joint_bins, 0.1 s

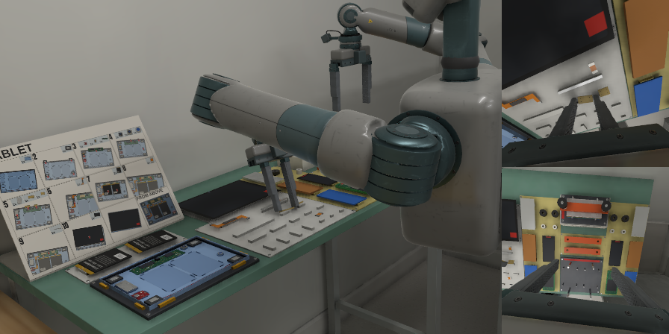R joints 120 72 -98 100 -77 108 44, 512 -511 201, 0 0 -100, -25 -97 0, 128. L joints 101 -7 -110 72 -56 89 47, 513 -108 15, -35 18 -92, -43 -90 -1, 41. Torso joints 605. Base. Camera -238 1055 548, 57 -77 -29, -82 -57 -8

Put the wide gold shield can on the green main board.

128 128 128 128 128 128 128 255 128 128 128 127 128 128 128 81 128 128 128 128
